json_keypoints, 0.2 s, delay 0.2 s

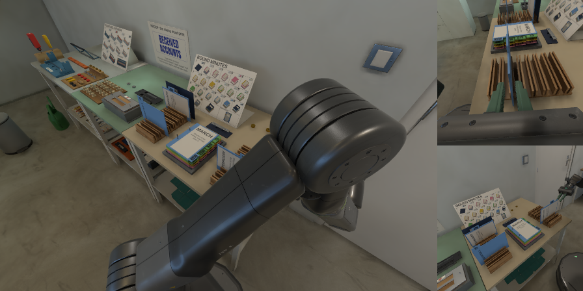R 41 -452 922, 86 12 -49, 12 -99 -3, 18. Base. Head -44 45. Camera -114 -59 1462, 51 -49 -71, -70 -72 0
{"arm": {"points": [-62.2, -466.0, 981.3, 38.8, -432.7, 922.6, 43.4, -470.8, 921.3]}, "base": [0.0, 0.0, 0.000], "head": [-0.773, 0.787]}

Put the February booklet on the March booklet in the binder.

{"arm": {"points": [-21.3, -460.8, 958.3, 79.5, -427.4, 899.1, 84.1, -465.5, 897.9]}}
